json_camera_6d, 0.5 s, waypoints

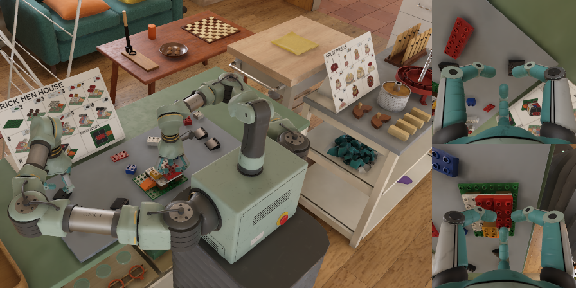R -159 91 1493, -4 74 67, 19 66 -73, 29, tips 0 -23 133, 19 11 133, -19 11 133. L -502 138 1355, -5 76 65, -95 16 -26, 32, tips 0 24 132, 21 -12 132, -20 -12 132. Base. Camera 1965, 6 -76 -65
{"right": {"position": [-0.159, 0.091, 1.493], "rotation": [0.981, -0.094, 0.170, 0.189, 0.661, -0.727], "gripper": 0.029, "thumb": [0.000, -0.023, 0.133], "index": [0.019, 0.011, 0.133], "middle": [-0.019, 0.011, 0.133]}, "left": {"position": [-0.502, 0.138, 1.355], "rotation": [0.307, 0.634, -0.710, -0.950, 0.165, -0.264], "gripper": 0.032, "thumb": [0.000, 0.024, 0.132], "index": [0.021, -0.012, 0.132], "middle": [-0.020, -0.012, 0.132]}, "base": [0.000, 0.000, 0.000]}

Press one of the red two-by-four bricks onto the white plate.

{"right": {"position": [-0.156, 0.089, 1.495], "rotation": [0.981, -0.094, 0.170, 0.189, 0.660, -0.727], "gripper": 0.026, "thumb": [0.000, -0.020, 0.132], "index": [0.017, 0.010, 0.132], "middle": [-0.017, 0.010, 0.132]}, "left": {"position": [-0.501, 0.137, 1.355], "rotation": [0.307, 0.633, -0.710, -0.950, 0.164, -0.265], "gripper": 0.031, "thumb": [0.000, 0.024, 0.132], "index": [0.020, -0.012, 0.133], "middle": [-0.020, -0.012, 0.132]}, "base": [0.000, 0.000, 0.001]}
